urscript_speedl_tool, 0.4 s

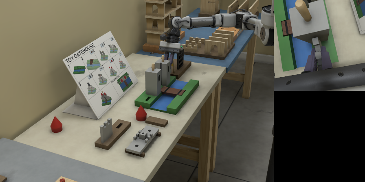R 129 738 1727, -21 88 -43, -89 1 45, 11. Base. Camera 839, -2 45 89, 100 4 0

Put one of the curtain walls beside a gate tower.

speedl(in_tool([-0.015, 0.001, 0.030, -0.02, 0.01, -0.01]), a=5)
rq_move(255)
set_base([0.000, 0.000, 0.000])
